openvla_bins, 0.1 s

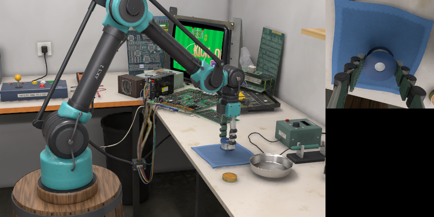R 246 125 1758, -2 95 30, 34 29 -90, 55. Camera 715, 1 -95 -31

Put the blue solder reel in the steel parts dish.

137 125 116 128 128 128 101
